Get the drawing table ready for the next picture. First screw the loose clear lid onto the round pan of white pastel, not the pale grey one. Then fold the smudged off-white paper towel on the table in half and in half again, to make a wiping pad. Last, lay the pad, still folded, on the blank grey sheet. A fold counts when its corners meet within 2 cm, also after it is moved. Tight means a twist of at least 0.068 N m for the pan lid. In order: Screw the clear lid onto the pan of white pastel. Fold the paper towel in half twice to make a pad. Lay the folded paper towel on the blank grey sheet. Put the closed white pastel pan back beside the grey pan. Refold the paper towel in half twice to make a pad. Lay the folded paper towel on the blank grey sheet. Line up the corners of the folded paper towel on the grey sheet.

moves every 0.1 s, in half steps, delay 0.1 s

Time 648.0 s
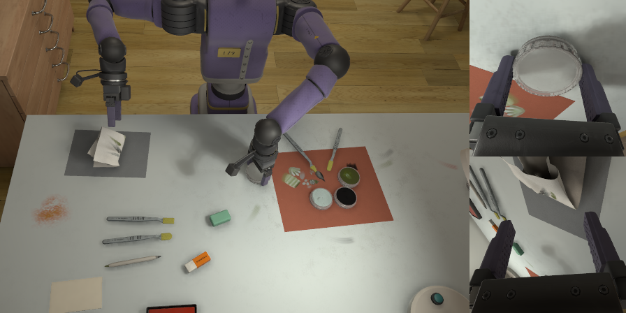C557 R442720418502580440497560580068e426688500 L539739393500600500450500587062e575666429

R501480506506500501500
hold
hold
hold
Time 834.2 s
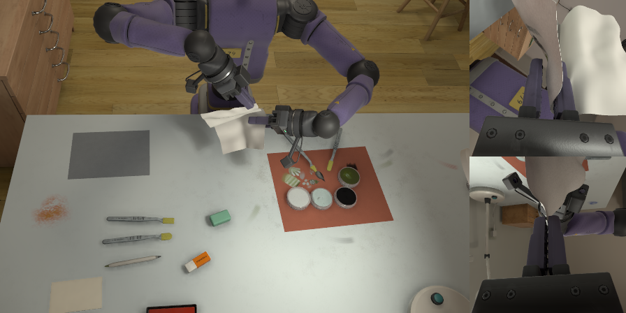C557 R528680403565575487512507599002e448654436 L530703409410536526457414473010e604689444

L498496500506496499490
L496496500512490497500
L498498500516488497500
L502502498520484496500
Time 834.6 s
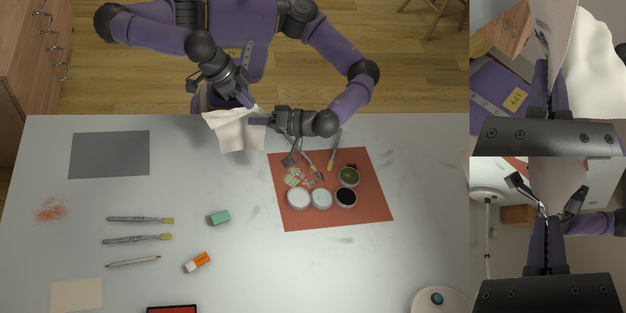C557 R528680403565575487512507599002e448654436 L530702409410535524458417463002e605688444

L507512491527476492500
L509520485531472489500
L510520481531472489500
L510518481527474488500
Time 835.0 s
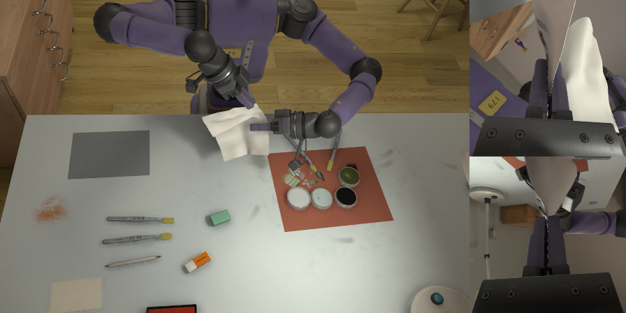C557 R528680403565575487512507599002e448654436 L532706405408538514462431438002e606688446

L505514486523478488500
L503510490521482490500
L502506496512490495500
hold
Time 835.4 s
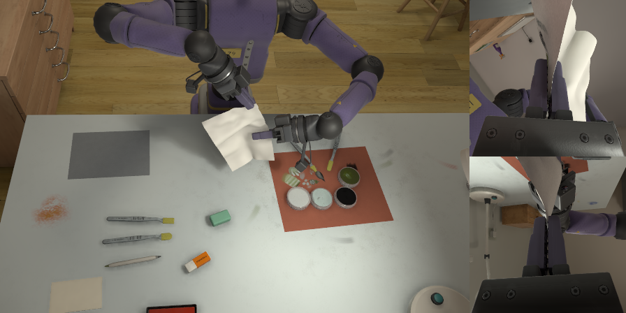C557 R528681403565575487512507599002e448654436 L533708402409542508467444424002e607686446

hold
L497500506512494497510
L497500506526488496506
L497494506528488496500
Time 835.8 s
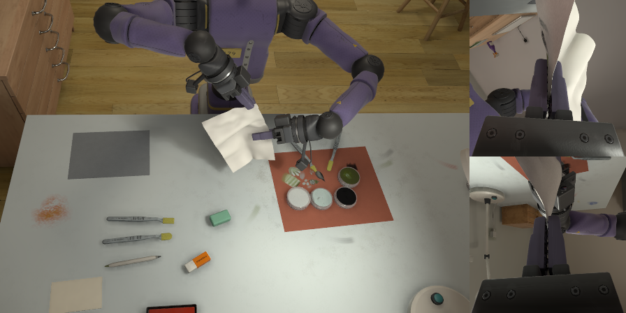C557 R528680403565575487512507599002e448654436 L533709402410542508471453417005e607686446

L496488506524490498500
L494488505514494499500
L496490504
L498494504
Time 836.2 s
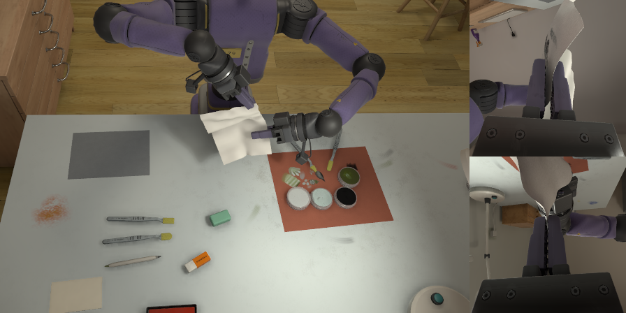C557 R528680403565575487512507599002e448654436 L532707403410542508475463410005e607684446

L498496504
hold
hold
L497494508502498500525
L495486512508496499540
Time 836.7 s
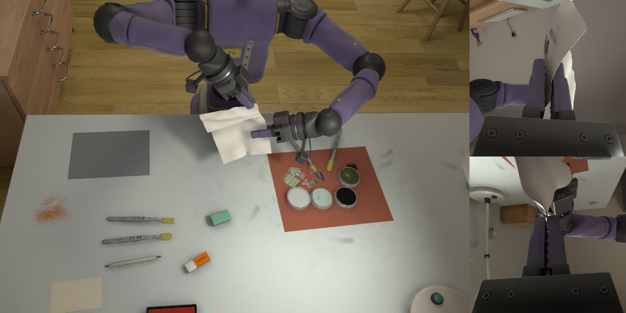C557 R528680403565575487512507599002e448654436 L532706403410542508475463410005e607684446

L489474515518492498540
L483462517528486498534
L481454512534482497500
L479452506536484497500
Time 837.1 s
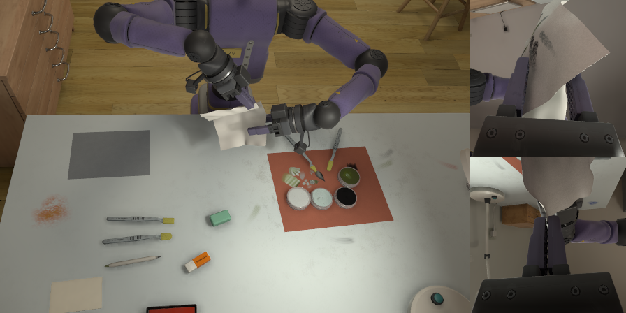C557 R528680403565575487512507599002e448654436 L529700406410542508482480404048e607679446

L478454498530488499492
L478460494520490498466
L486474495510494499500
L494488497
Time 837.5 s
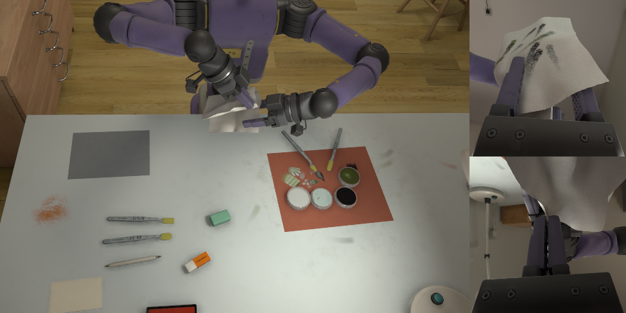C557 R528680403565575487512507599002e448654436 L524691405410543508491500400029e604674443

L498496500
hold
hold
hold
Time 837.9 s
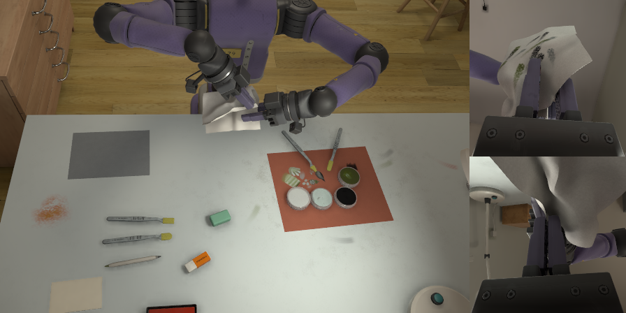C557 R528680403565575487512507599002e448654436 L524690404410542508491500400014e604674443

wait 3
L502502502500500500493
L504508502500500500493
L508516501500500500493
L512526501
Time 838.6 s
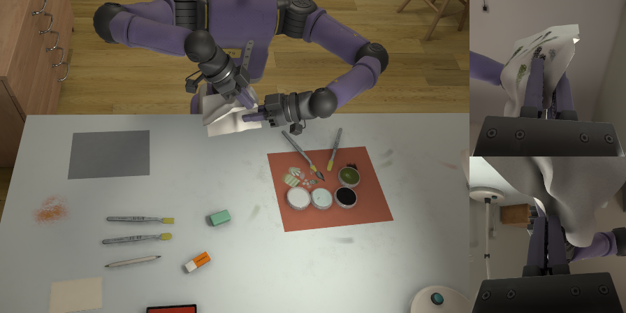C557 R528680403565575487512507599002e448654436 L525692404410542508491500400004e604675443

R500500502 L518536502500500500495
L520542500
L520542498
L518538498
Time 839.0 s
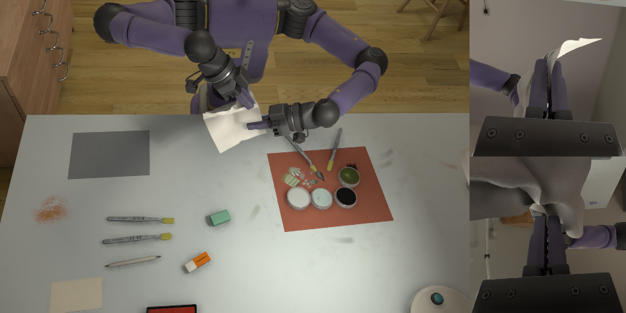C557 R528680403565575487512507599002e448654436 L529701403410542508491500400002e606679445

L514532499
L510524501
L506512503
hold
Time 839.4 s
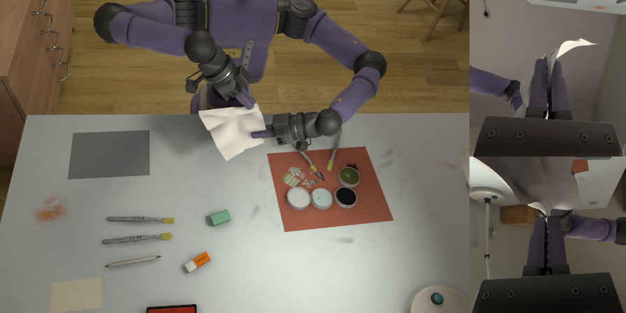C557 R528680403565575487512507599002e448654436 L532707403410542508491500400002e607682446

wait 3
L500500502500500500512
L506500503500500500528
L520496502
L534490503498500500532
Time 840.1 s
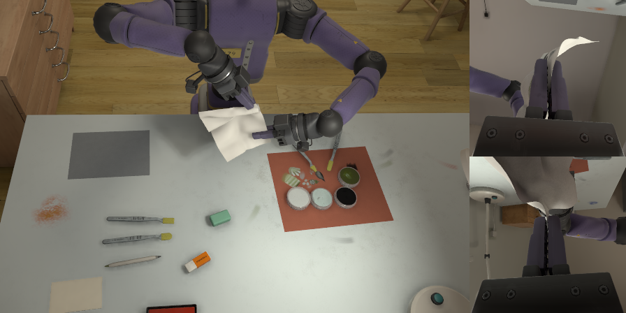C557 R528680403565575487512507599002e448654436 L534707403410542508491500400016e607682446

L548482502
L554472503500500500506
L548462502
L532452503
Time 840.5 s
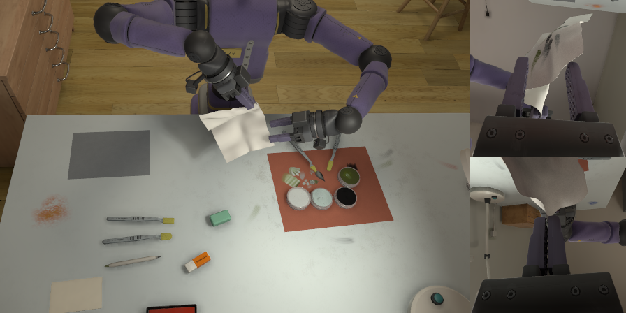C557 R528680403565575487512507599002e448654436 L545701403410542508491500400036e611680451

L506442503
L482436504e491468489
L461434507
L455440506
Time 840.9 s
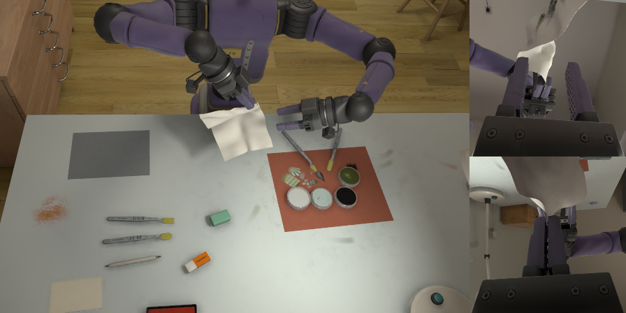C557 R528680403565575487512507599002e448654436 L543687403410542508491500400036e610674450

L471464506
hold
hold
hold
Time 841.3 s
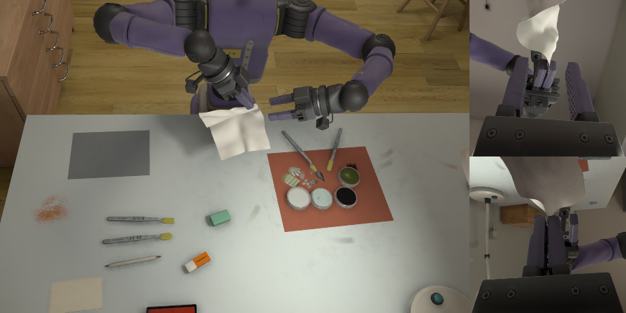C557 R528680403565575487512507599002e448654436 L539683403410542508491500400036e609672449

hold
hold
hold
hold
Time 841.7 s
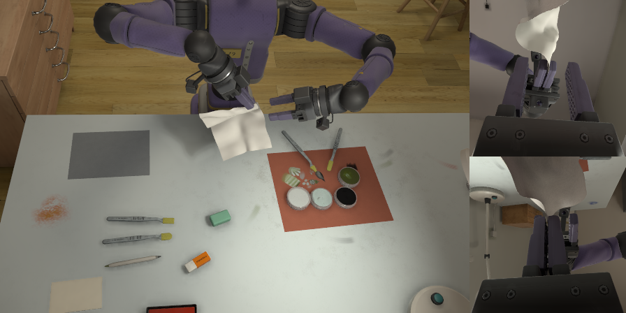C557 R528680403565575487512507599002e448654436 L539683403410542508491500400036e609672449

hold
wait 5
L485498507500500500532
L471498512
L457506512
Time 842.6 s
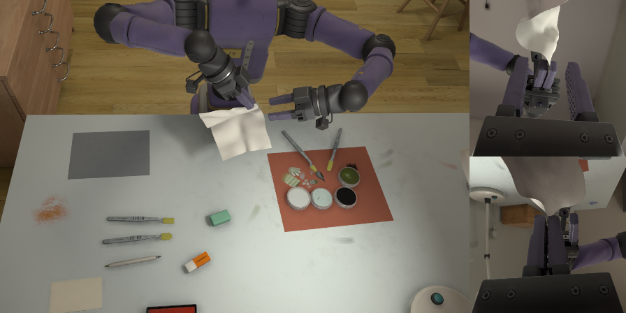C557 R528680403565575487512507599002e448654436 L537683404410542508491500400037e608671448

L445516509500500500519
L445520507
L451518506500500500466
L470512499
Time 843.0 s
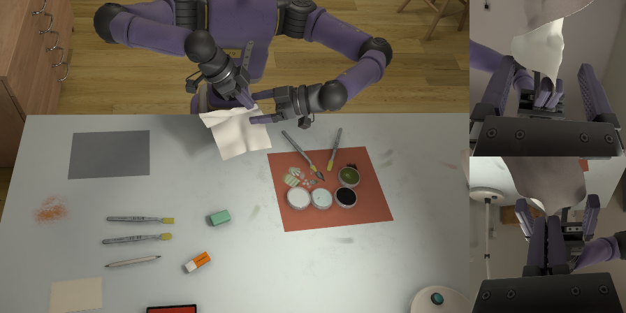C557 R528680403565575487512507599002e448654436 L526687405410542508491500400055e605672444

L488504495500500500464
L496500496
L498498496500500500490
L500498498500498500494
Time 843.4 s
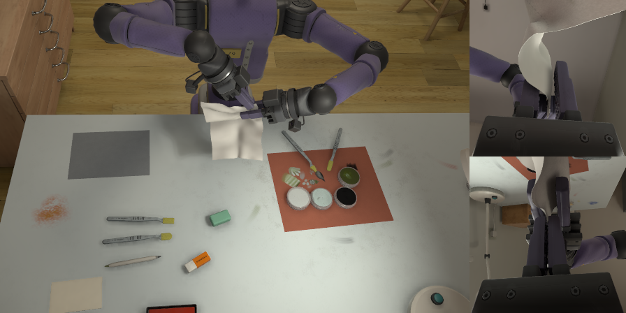C557 R528680403565575487512507599002e448654436 L523688404410542509491500400010e603672442

L502500500
L502500502498500500504
hold
hold
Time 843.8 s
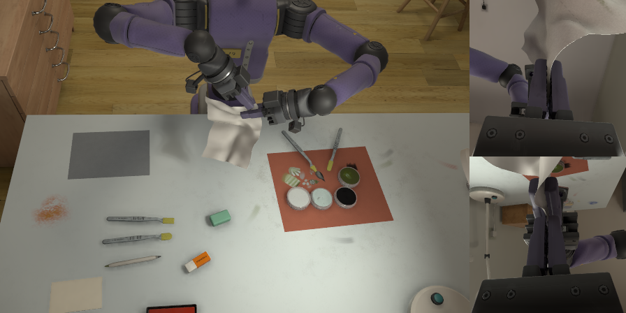C557 R528680403565575487512507599002e448654436 L523688403410542508491500400003e603672442

hold
hold
hold
hold
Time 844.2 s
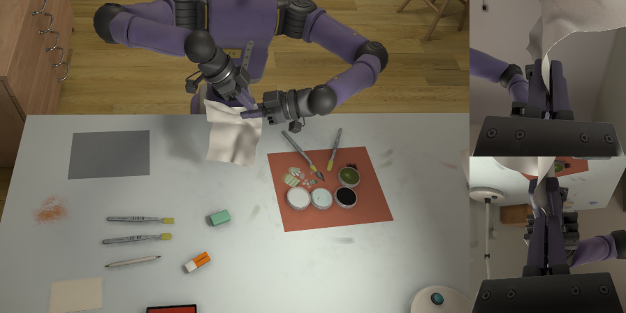C557 R528680403565575487512507599002e448654436 L523688403410542508491500400004e603672442

hold
hold
hold
hold
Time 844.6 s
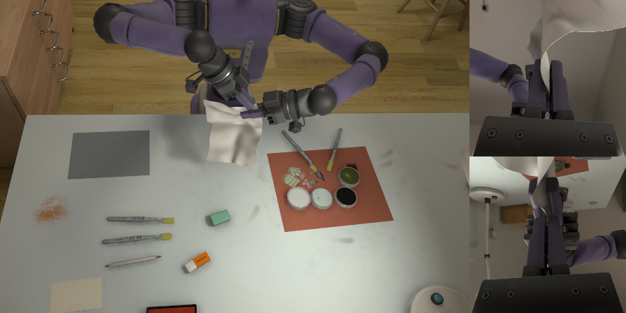C557 R528680403565575487512507599002e448654436 L523688403410542508491500400004e603672442

hold
hold
L500498504500500500497
hold
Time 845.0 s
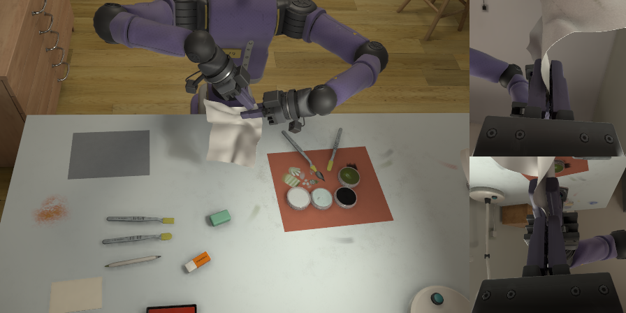C557 R528680403565575487512507599002e448654436 L523688403410542508491500400004e603672442

hold
hold
L500500502
L502502502
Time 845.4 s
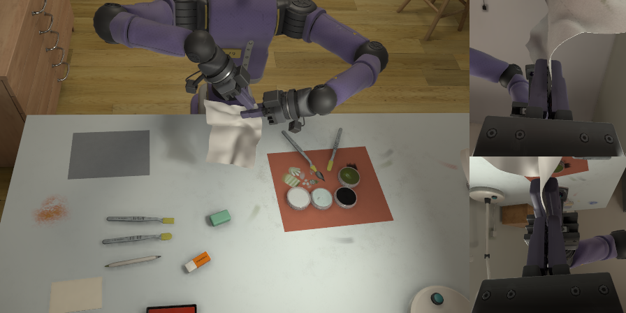C557 R528680403565575487512507599002e448654436 L523688403410542508491500400002e603672442

L504506502500500500509
L506512503
L510518503
L510522503
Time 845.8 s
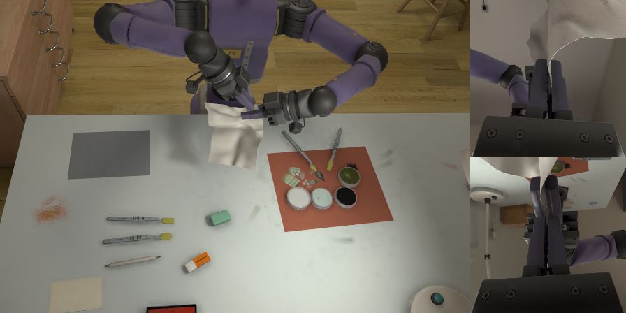C557 R528681403565575487512507599002e449654435 L524690403410542508491500400002e604674443

L510526503
L512528501
L512528501
L512528503
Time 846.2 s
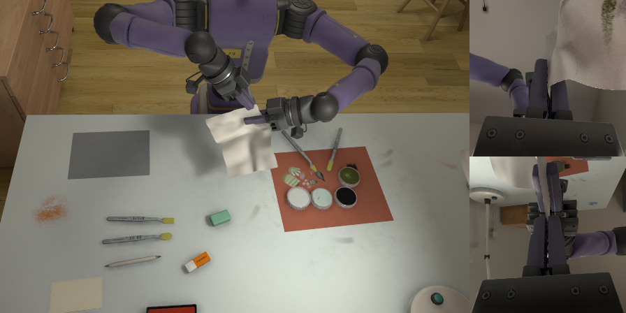C557 R528681403564575487512507599002e449655435 L526694403409542508491500400002e605676444

L512528503
L508520503
L504510502
hold
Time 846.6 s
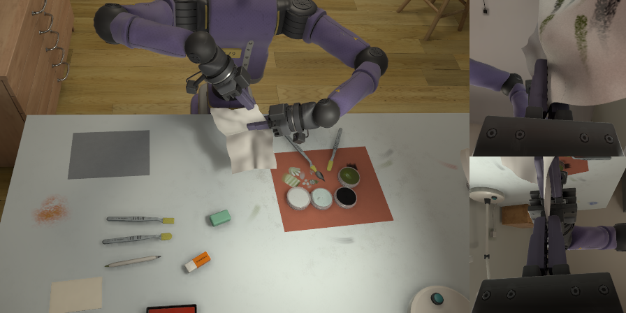C557 R528681403565575487512507599002e449654435 L528699403410542508491500400002e606678444

hold
hold
hold
hold
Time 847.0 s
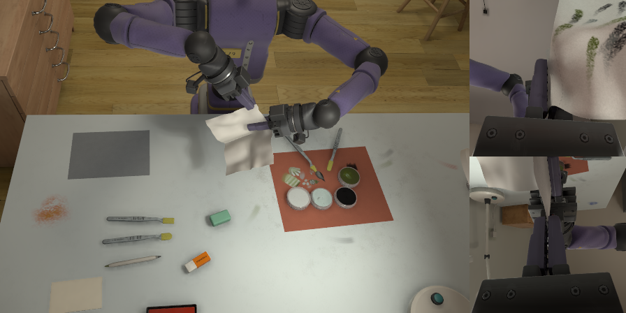C557 R528681403565575487512507599002e449654435 L528699403410542508491500400002e606678444

hold
hold
hold
hold
L506510503486508499500
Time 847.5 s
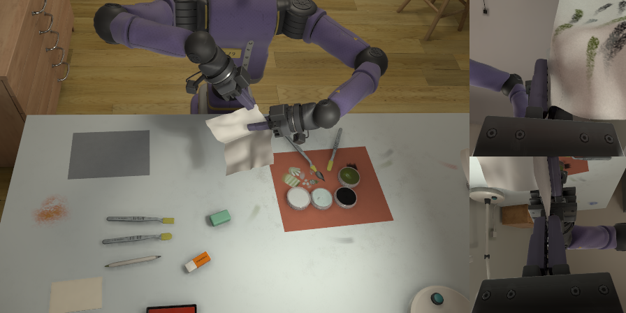C557 R528681403565575487512507599002e449654435 L528699403410542508491500400002e606678444

L510518501470514497500
L510520499460518499500
L510522497454522498500
L512522497450526498509
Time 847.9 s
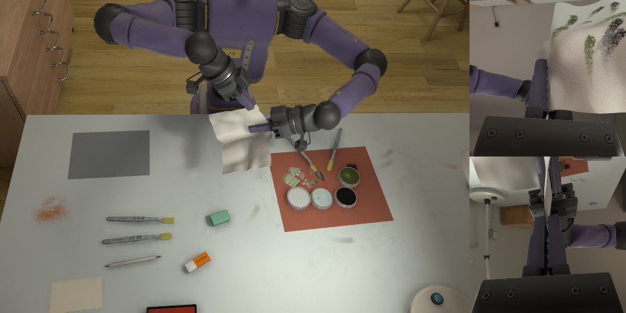C557 R529681403564575487512506599002e449655435 L530701402411544508480476405002e606681444

L512524499446528499509
L510522499442530499509
L508516499446528499500
L506512501468518499509
